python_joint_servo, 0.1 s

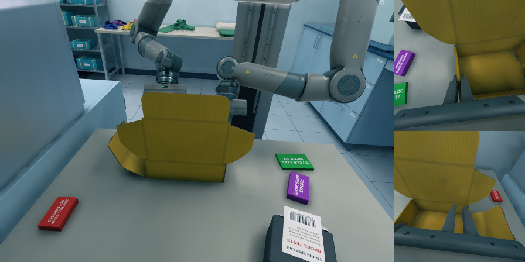R joints -10 37 -35 122 -10 -46 46, 483 -197 122, 77 22 -60, 24 -97 -4, 18. L joints 21 9 -81 104 -6 -101 94, 393 -26 50, 46 13 -88, 27 -96 0, 9. Torso joints 945. Base. Camera 954 46 488, -80 -23 -55, -30 95 4
right.servo_j([-0.169, 0.646, -0.616, 2.122, -0.181, -0.800, 0.803])
right.gripper.move(0.018)
left.servo_j([0.363, 0.162, -1.418, 1.824, -0.112, -1.769, 1.649])
left.gripper.move(0.009)
torso.move(0.945)
base.move(0.000, 0.000, 0.000)

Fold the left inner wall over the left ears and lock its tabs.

right.servo_j([-0.012, 0.637, -0.716, 2.177, 0.082, -1.070, 0.730])
right.gripper.move(0.012)
left.servo_j([0.361, 0.164, -1.417, 1.811, -0.108, -1.755, 1.650])
left.gripper.move(0.007)
